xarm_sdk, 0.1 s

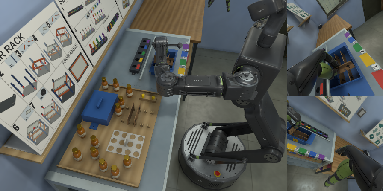R 314 -373 1167, 0 0 -100, 100 0 0, 96, tips 15 -12 123, 21 106 124, 4 106 125, -13 107 122, -28 104 102. L 507 -34 944, 0 -8 -100, -36 93 -8, 0, tips 15 -38 124, 24 -51 126, 6 -54 125, -10 -42 58, -22 -41 53. Base. Camera 112 956 1778, 32 -58 -75, -88 -48 0
right.set_servo_cartesian([314.0, -373.4, 1166.9, -179.9, -0.1, 90.0])
right.set_gripper_position(850)
right.move_thumb(14.9, -12.0, 123.1)
right.move_index(21.1, 105.6, 124.2)
right.move_middle(4.0, 106.3, 125.3)
right.move_ring(-12.5, 106.7, 121.6)
right.move_little(-28.1, 104.4, 102.2)
left.set_servo_cartesian([507.0, -33.9, 943.6, -175.6, -2.0, -159.1])
left.set_gripper_position(0)
left.move_thumb(15.2, -38.1, 124.4)
left.move_index(24.1, -51.4, 125.9)
left.move_middle(6.3, -53.7, 125.0)
left.move_ring(-10.4, -41.8, 58.3)
left.move_little(-21.9, -40.7, 53.4)
base.move(0.0, 0.0, 0.0)

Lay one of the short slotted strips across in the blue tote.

right.set_servo_cartesian([314.0, -373.5, 1166.9, -179.9, -0.1, 90.0])
left.set_servo_cartesian([507.7, -33.7, 937.5, -175.6, -1.9, -159.1])
left.move_thumb(16.9, -45.0, 122.4)
left.move_index(23.1, -47.7, 124.6)
left.move_middle(5.9, -51.0, 123.8)
left.move_ring(-10.5, -42.0, 58.0)
left.move_little(-21.4, -40.7, 53.6)
base.move(0.0, 0.1, 0.0)
